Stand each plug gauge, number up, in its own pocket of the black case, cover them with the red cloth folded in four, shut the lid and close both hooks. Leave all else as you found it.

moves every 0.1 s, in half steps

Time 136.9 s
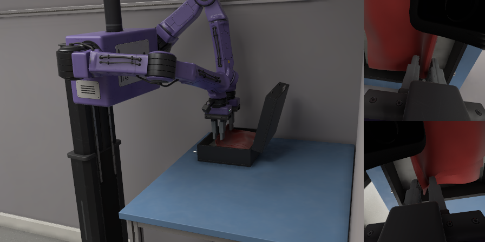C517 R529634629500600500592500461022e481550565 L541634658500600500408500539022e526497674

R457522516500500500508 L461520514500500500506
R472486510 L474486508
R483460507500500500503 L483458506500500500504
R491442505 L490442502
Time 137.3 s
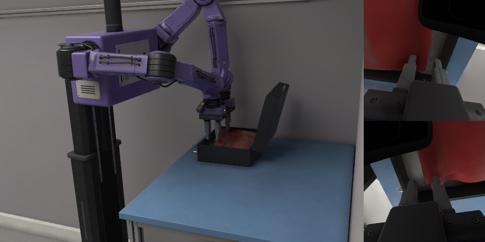C517 R525634630500600500592500461030e481550564 L537634659500600500408500539030e524496671

R493442503 L494442501
R496458501 L496458501
hold
hold
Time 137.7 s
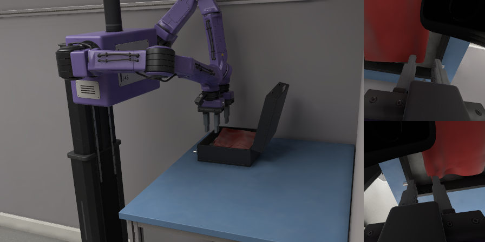C517 R524626631500600500592500461030e481546563 L536626660500600500408500539030e520491677

hold
hold
hold
R500484500
R500468498500498500500
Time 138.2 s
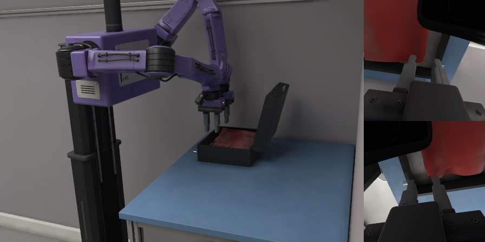C517 R524626631500600500592500461030e481546563 L536626660500600500408500539030e520491678

R501452492502486500500
R502444484502470500504 L500498498
R506442473504450501500 L500484498
R510442459506434499506 L499466496
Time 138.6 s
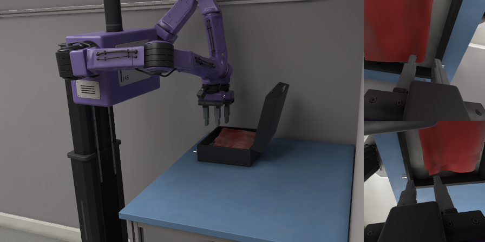C517 R524618629500600501596500472034e480541560 L536626660500600500408500539030e519490678

R516446448506424499500 L498446490500492500500
R517450440506420499500 L493432479498480502500
R518456434506418501500 L491428454491460503500
R518460432506416503504 L484432431488442502500
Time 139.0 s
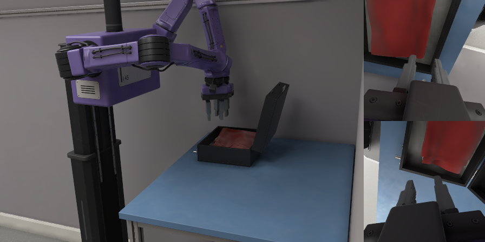C517 R527610620500600504599500512036e477536553 L536617657500600499405500531030e513485683

R521462430508416503500 L477450410486428502500
R521464428508416503500 L469470396484422502503
R521466426508416503500 L464490389484418502500
R521466426505416505504 L462504389482418499500
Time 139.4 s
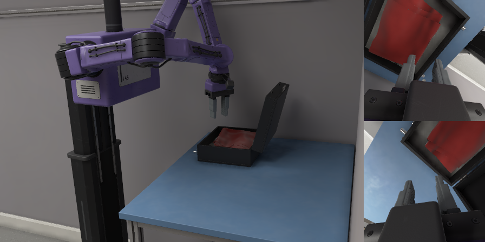C517 R529605610496600507585500553040e474533547 L532610643501600491400501493033e506481678

R523468427505416505500 L463512397482424497500
R523468427503416505500 L467516408484430496500
R523468427503416505500 L475516425488444496500
R524468425503414507504 L482514443490458497500
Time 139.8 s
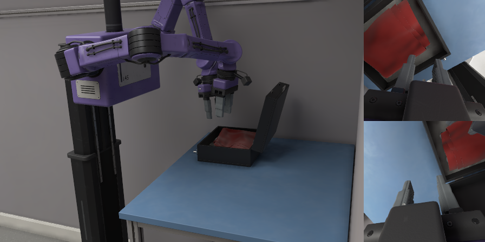C517 R533600598490599506554500584044e473530545 L526612629508599485410501456033e500482664

R525468425503414507500 L489508464494474497500
R527470425501414508500
R527470425501416506500
R527470425499416506504
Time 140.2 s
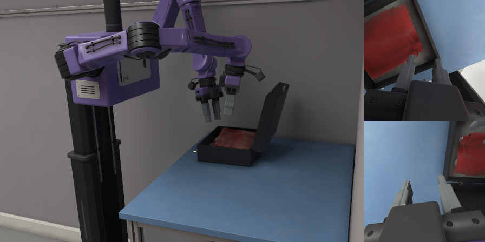C517 R536595587484599502512500599048e472526546 L525613624511598484416501446033e498482659

R527470425499416506500
R528470423499416508500
R528470423497416508500
R528470423497416508504
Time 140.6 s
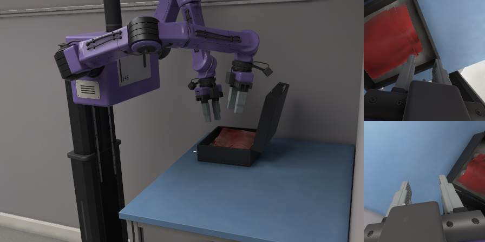C517 R540591575482598494469500595052e473524549 L525613624511598484416500446033e498482659

R528468421495416505500
R526468421495416505500
R526468421495414505500
R526468421495414505504
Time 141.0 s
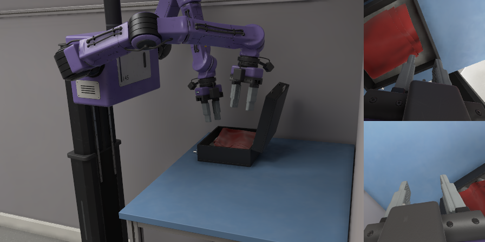C517 R544586563483597484431500572056e473521551 L525613624511598484416500446033e498482659

R526468421493416503500
R528466421493416503500
R528466421492416501500
R526468423492416501504
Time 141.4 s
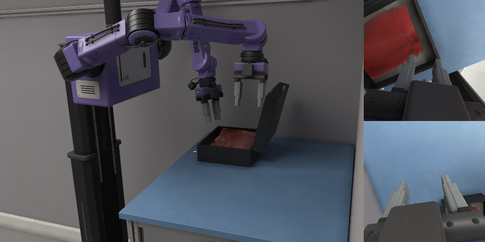C517 R548581551491596475407500536060e471519549 L525613624511598484416500446033e498482659

R526466423492416501500
R525466425492416501500
R526466423492416499500
R525466427492418499504
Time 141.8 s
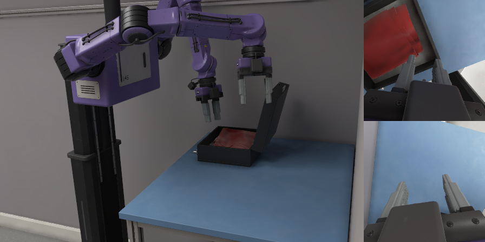C517 R552576539502595470400500492064e467516544 L525613624511598484416500446033e498482659

R524468433492424497500
R521472440494434497500
R517478454496446497500
R513484466496460499500
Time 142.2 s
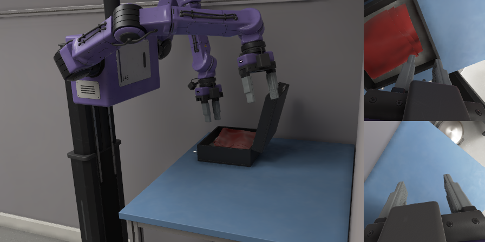C517 R555572530515594470410500456068e463515539 L525613624511598484416500446033e498482659

R509490479498474500500
hold
hold
hold
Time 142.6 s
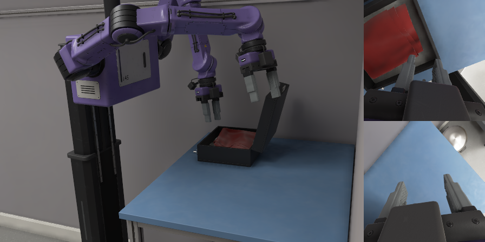C517 R556571527518594471416500446068e462515537 L525613624511598484416500446033e498482659

hold
hold
B500500503
B499500513
B497500527
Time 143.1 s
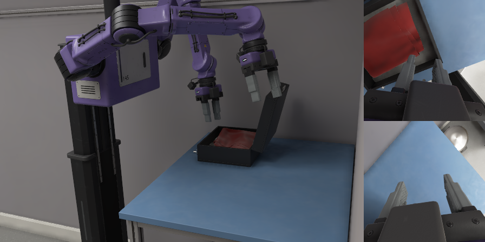C517 R558571529519594472417500444068e463515538 L525613626511598484417501445033e498482660

R501498504 B495500542
B493500554
R501498506 L499500506 B492500565
R501498504 B492499574
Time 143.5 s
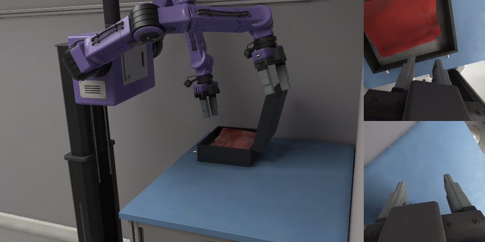C517 R571571553523594475427500432068e475515545 L523613643514598486426500432033e492482671

B491499579
R502500502 B491499581
B491499580
B491499577
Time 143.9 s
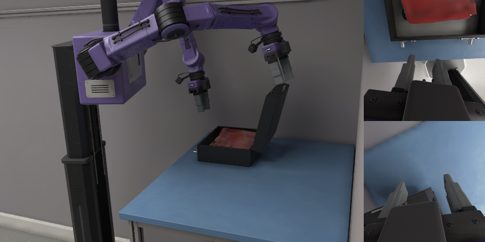C517 R583571585527594480441500419068e492516561 L518613664516598489441500419033e481482687

B492499571
B493500561
B494500550
R501500496 B495500537
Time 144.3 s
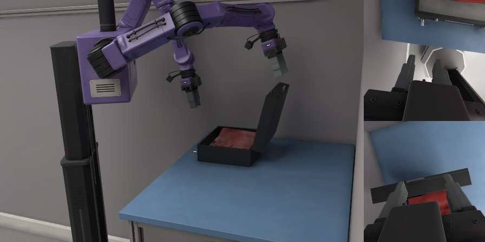C517 R588571618531594485458500409068e502516575 L509613682518598492458500409033e469482697

R499500494 B498500524
L501500496
R501502494 L503500496
hold
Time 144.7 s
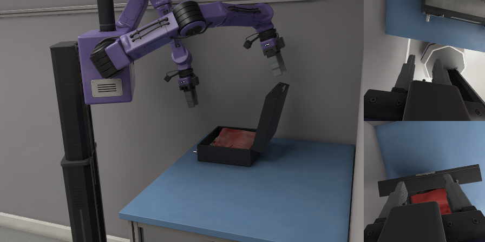C517 R588571622531594486460500408068e505515578 L508613685518598493460500408033e466482699

hold
R498498500
hold
hold
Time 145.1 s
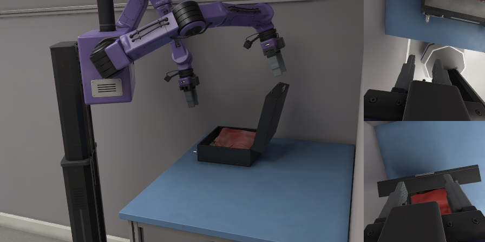C517 R588570622531594487460500408068e505515578 L508613685518598493460500408033e466482699

hold
R506528499
R510556500500500500495
R512574498
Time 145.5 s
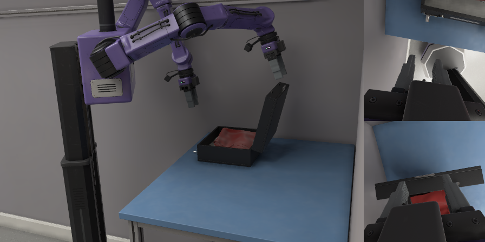C517 R589575621531594486460500408063e505517578 L508613684518598493460500408033e466482699

R514572498500498498495
R513556496
R509538497500500498495
R504520499500500500500
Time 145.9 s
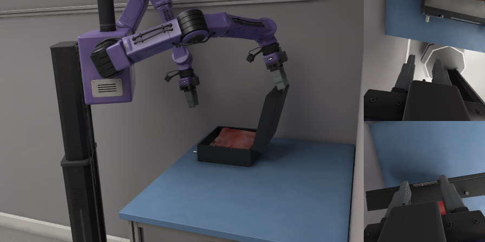C517 R591583621532594487461500408054e507521578 L508613684518598493460500408033e466482699

hold
hold
R500500500500500500495
hold
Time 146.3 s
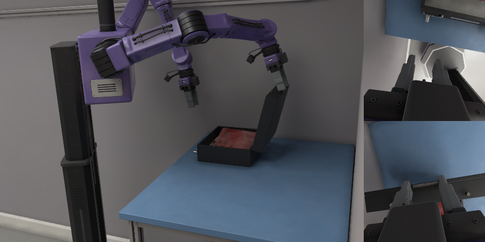C517 R591584621531594487461500408049e507522578 L508613684518598493460500408033e466482699

R498500498500500500495
hold
R500500502500500500495
hold
hold
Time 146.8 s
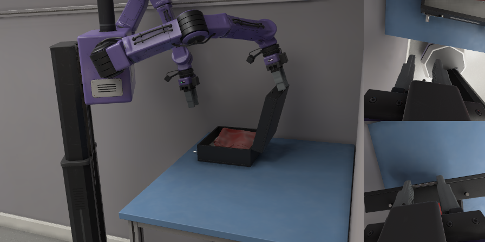C517 R591584621531594487461500408044e507522578 L508613684518598493460500408033e466482699

hold
R484494510498500498500
R467488517499500496500
R441482530497500491500
R417478538496500489500
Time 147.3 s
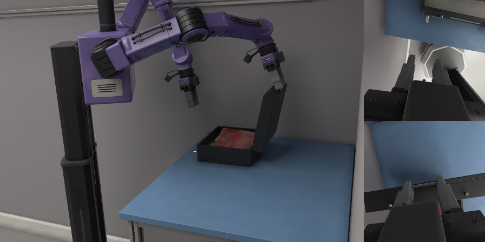C517 R588583622534593485460500408044e506519576 L508613684518598493460500408033e466482699

R396482547494500487500
R379490552494498485500
R370504557494498485500
R368518557494498485500
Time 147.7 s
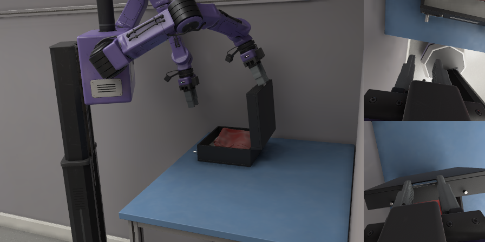C517 R571580629542589482460500408044e502511573 L508613684518598493460500408033e466482699

R370534557494498485500
R374548556494498483500
R379560552494498483500
R383570551494498483500
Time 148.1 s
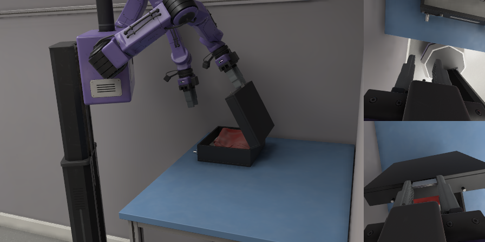C517 R551584638550584478460500408044e499506577 L507613684518598493460501408033e466482699

R390582548494498485500
R396590545492498485500
R403600542493498483500
R411608539493498483500
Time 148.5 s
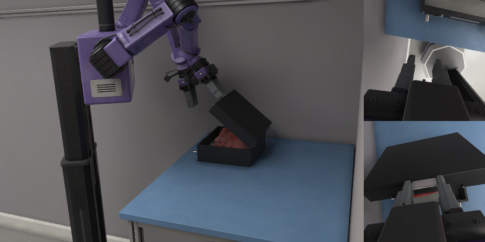C517 R534596645557578475460499408044e500507589 L507613684518598493460501408033e466482699

R422612535494498483500
R435612531494498485500
R448604524494500485500
R461592518496500487500e503574575
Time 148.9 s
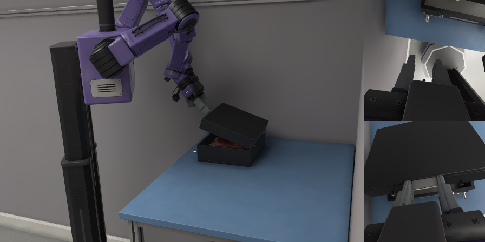C517 R523612650564572472461500408044e500515606 L508613684518598493460501408033e466482699

R472576514496500489500e508576552
R480560511e514572526
R487544508499500496500e512558516
R491532507499500496500e511546506
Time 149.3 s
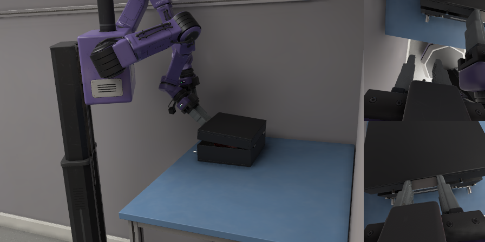C517 R520623651568568471460500408044e502525612 L508613684518598493460500408033e466482699

R493522505e507536505
R493518505e508530499
R495512505e506526499
R495510503e507524497
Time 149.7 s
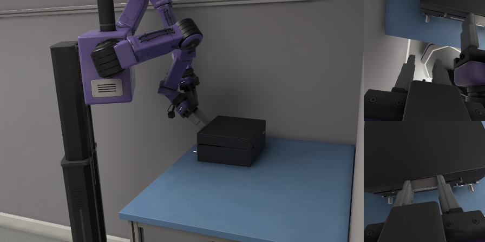C517 R519626651569566471461500408044e503531613 L508613684518598493460500408033e466482699

R495508503500500500500e504518499
R495508503e502514502
R497508504e502512500
R497506504e505518497
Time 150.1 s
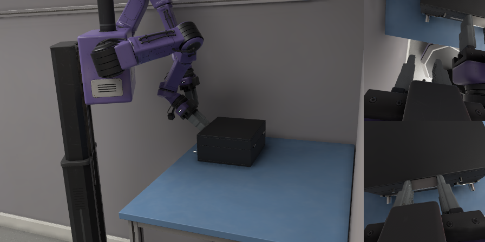C517 R519628652569566470461500408044e504533613 L508613684518598493460500408033e466482699

R497506504e507520491
R497510504e507522491
Re505518495
hold
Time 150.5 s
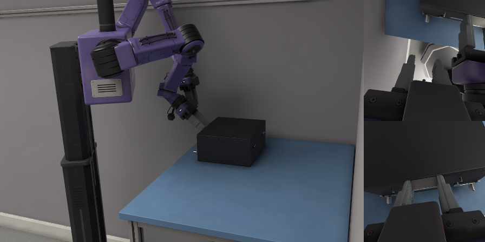C517 R519628652570565470461500408044e504535612 L508613684518598493460501408033e466482699

hold
hold
R502500502500500500500
hold
hold
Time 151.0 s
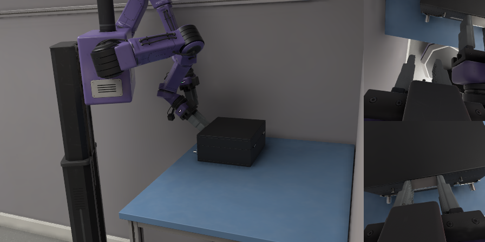C517 R519628652570565470460500408044e504535611 L508613684518598493460500408033e466482699

hold
R500500500
hold
hold
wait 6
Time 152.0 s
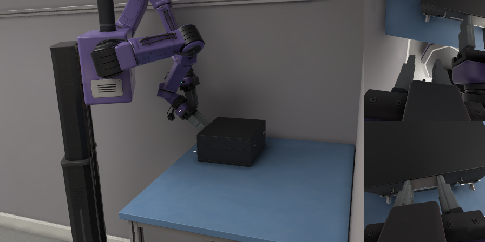C517 R519628652570565470460500408044e504535611 L508613684518598493460500408033e466482699

R500500500500500500516 L508514501497500495500
R498498500 L520530501496500489500
R491492503500500502500 L543550498491500478500
R483480506501500504497 L564568491488500470500
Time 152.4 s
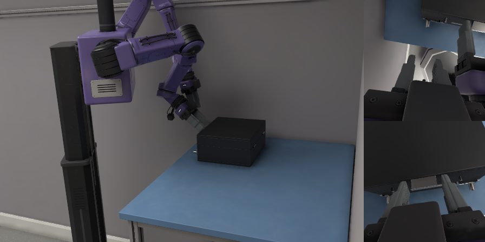C517 R518628652570565470461500408060e504535611 L510617684522597490460500408033e470485700

R470456497502500510500 L573586485484498461500
R458436484507500519495 L568596480482498457500
R454436457512500530500 L550588477484498461500
R456454431516500543495 L532568476489498468500
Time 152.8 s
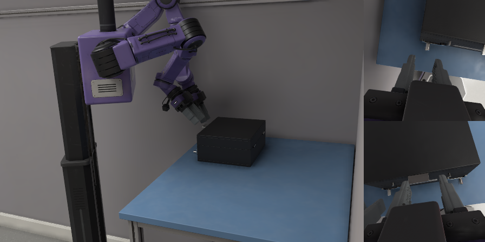C517 R512619649562573473461500408047e506529605 L521632681542589481461499408033e486498702

R461496409520500554500 L515542480
R463540399523500560495
R465576408525500562500 L501508492499500496500
R469594425524500558495
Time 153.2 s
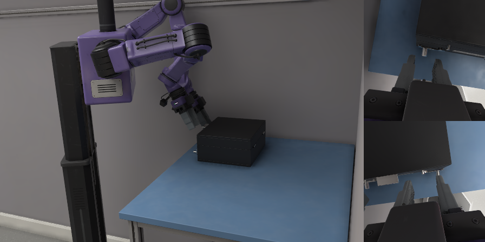C517 R506625635537591484461500408037e510532578 L522635679548585480461500408033e491505701

R476588448521502548500e491578375 L500500500
R483570467515502537497e487566409
R489544480
R493524491504500513500
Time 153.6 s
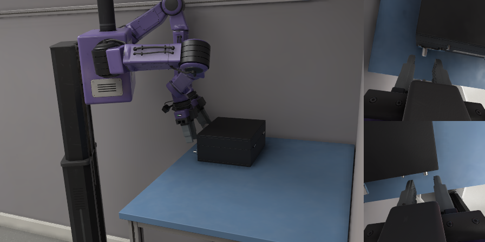C517 R504635630520598491461500408034e508543562 L522635679548585480461500408033e491505701

hold
R500502500
hold
hold
R505518497 L507522495
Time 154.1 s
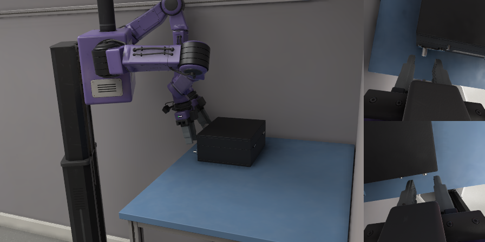C517 R503636630518598492461500408034e507544560 L522635679548585480461500408033e491505701

R507538495500500500496 L515544492500500500496
R509558493 L520562491
R509562495500500500496 L522564491500500500496
R507552495 L517552494500500500496
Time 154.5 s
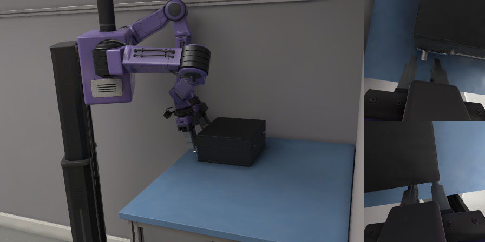C517 R505642629518598492461499408026e508547561 L525643678548585479461500408028e495512700

R504536499500500498496 L511536496500500500496
L504518499500500500496
R500510500500500498497 L502508498500500498496
hold
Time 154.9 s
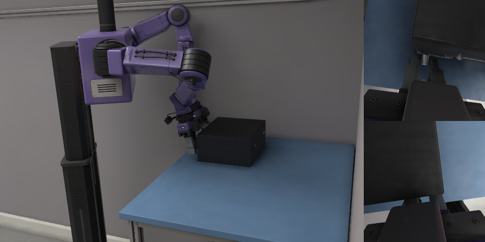C517 R505647629518598492461500408019e508550562 L526647677548585480461500408020e497517699

R500502500500500500496 L500500500500500500496
hold
R500498500500500500496 L500498500500500500496
hold
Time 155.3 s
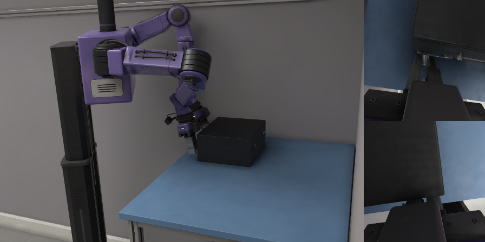C517 R505647629518598492461500408012e508550562 L526647677548585480461500408012e497517699

R500498500500500500497 L500500500500500500497
hold
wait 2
R498490500 L500492500
R498480500 L498482500
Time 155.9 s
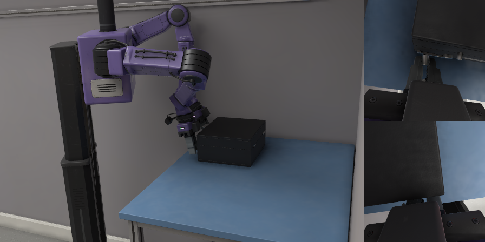C517 R505647629518598492461500408012e508550562 L526647677548585479461500408012e497517699

R500468502 L498468498
R501460506 L495458493
R504456515 L492456485500500500497
R507456523502500500497 L489458476
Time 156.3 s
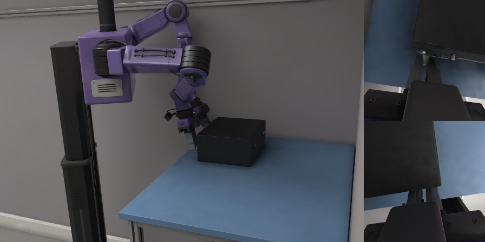C517 R505643629518598491461499408011e508547562 L526643677548585480461500408011e494512698

R511462532 L486464470
R513468536502498498506 L485470465498502500500
R513480536 L485482465
R512490530 L488492474
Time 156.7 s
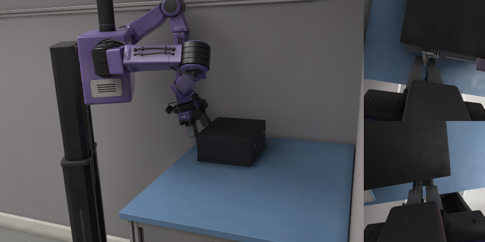C517 R507637633519598491461499408011e509544564 L524636673549585480461501408012e491507695

R509496522502500500500 L491496480
R506500515 L494498485
hold
R501502506
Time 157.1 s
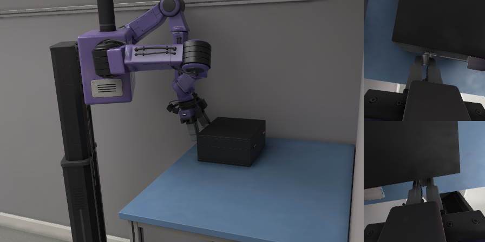C517 R508636635518598491461499408012e509543566 L524636671549585480461501408012e490506693

hold
hold
R501502506502498500514 L497500493498502502514
hold
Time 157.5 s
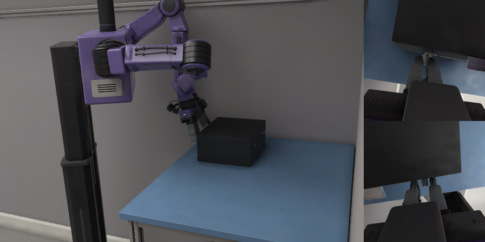C517 R508636636518598492461499408026e509543566 L524636671548585480461500408012e490506693

hold
hold
L497500493500500500500
hold
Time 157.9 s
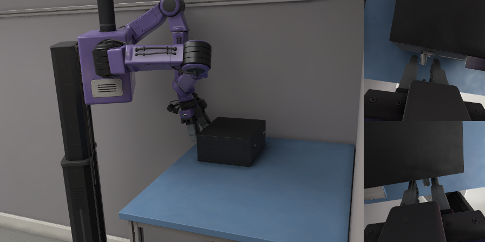C517 R508636636518598492461500408026e509544566 L523636670548585479461500408026e490506693

R500498498 L498498500
R500488500 L497488504
R498472502 L491474505
R492444501e496474487 L485448508
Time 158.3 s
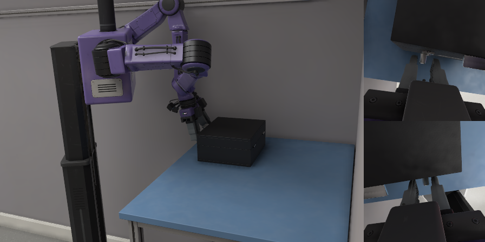C517 R508634636518598492461500408026e509543566 L523634670548585480461500408026e489505693

R486418500500502500512 L476422509500500500512
R477396494 L476398509
R469384489500500500510 L477384507500502500510
R464382482 L481380507
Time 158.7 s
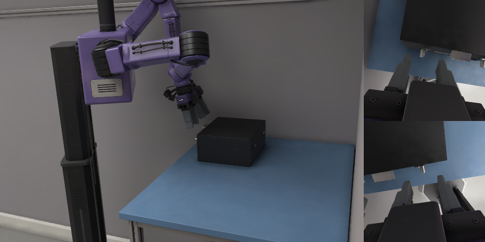C517 R505619635518598493461500408046e508536563 L519619672548585480461500408046e480493696

R465388480500500500504 L483386506500500500504
R470410481 L487406504500500500500
R478434487 L491432503
R487462492 L496460501
